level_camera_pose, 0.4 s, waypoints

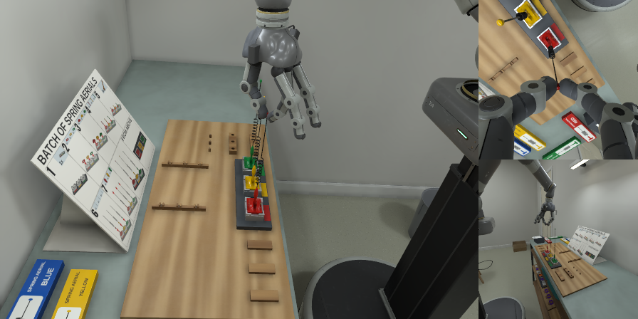R 91 379 676, 8 99 -6, 78 -10 -61, 1, tips 0 -14 176, 30 97 176, 0 10 178, -30 95 176. Base. Camera 708, 5 60 80, 100 -8 0
R523595419508599494578490439001t500500500i500500500m500500500r500500500 B500500500

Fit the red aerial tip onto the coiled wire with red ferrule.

R523596419508599494578490439000t500510496m500487494r500501500
